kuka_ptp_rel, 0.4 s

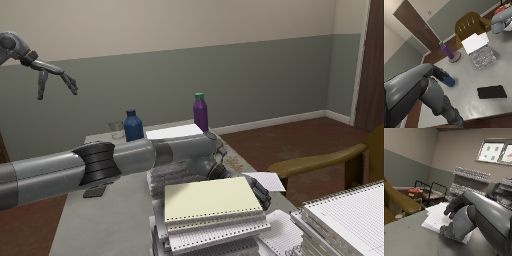R joints 78 53 -102 30 -129 77 -55, 660 -637 816, 21 -53 -82, -40 -82 42, 27, tips 17 25 124, 25 69 125, 6 68 124, -15 68 121. L joints 90 61 -46 77 -89 87 -172, 597 115 1128, -1 0 -100, -86 50 1, 96, tips 17 13 122, 29 -106 123, 6 -107 125, -18 -107 121. Torso joints 504. Camera 7 -822 1300, 80 49 -33, 49 -87 -8

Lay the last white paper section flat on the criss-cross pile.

R: PTP_REL {A1 9.01, A2 9.70, A3 -2.48, A4 18.97, A5 -1.16, A6 1.47, A7 -6.59}
R: GRIP(26.7)
L: PTP_REL {A1 -0.02, A2 -0.04, A3 -0.01, A4 -0.10, A5 0.01, A6 -0.03, A7 -0.09}
